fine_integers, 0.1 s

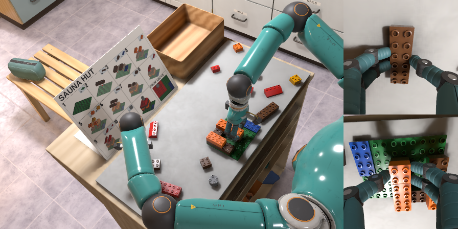R 396 -4 920, -1 1 -100, -2 100 1, 27, tips 0 -23 144, 12 21 146, -12 21 146. L 591 271 896, 0 1 -100, 58 -81 -1, 25, tips 0 21 145, 12 -22 146, -12 -21 146. Base. Camera 46 583 1951, 45 -40 -80, -77 -63 -13
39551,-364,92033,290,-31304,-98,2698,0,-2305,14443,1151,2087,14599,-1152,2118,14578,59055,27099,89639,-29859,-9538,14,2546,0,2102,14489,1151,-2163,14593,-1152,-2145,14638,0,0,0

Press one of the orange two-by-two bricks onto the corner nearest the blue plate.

39549,-379,92189,277,-31273,35,3097,0,-2554,14445,1151,2347,14599,-1151,2379,14578,59097,27118,89652,-29859,-9541,2,1096,0,-247,13454,1152,-180,13809,-1151,-81,13924,-9,9,-1
